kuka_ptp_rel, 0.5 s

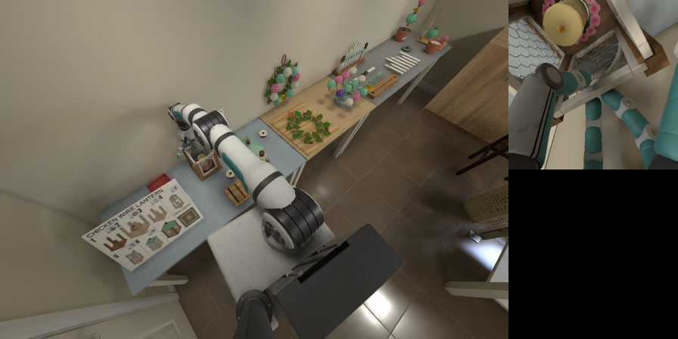R joints -8 82 40 -1 57 1, 775 92 176, 1 -2 -100, 99 13 0, 18, tips 0 -17 146, 113 -37 129, 10 14 146, -10 14 147, -111 -36 131. Torso joints 897. Base. Camera 1 152 1066, 43 -27 -86, -53 -85 0

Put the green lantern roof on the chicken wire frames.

PTP_REL {A1 0.10, A2 -2.51, A3 2.77, A4 0.00, A5 -0.27, A6 -0.09}
GRIP(21.4)
SET_thumb({thumb_x 0.0, thumb_y -2.3, thumb_z 0.3})
SET_middle({middle_x 1.6, middle_y 2.5, middle_z 0.0})
SET_ring({ring_x -0.6, ring_y 1.0, ring_z -0.2})
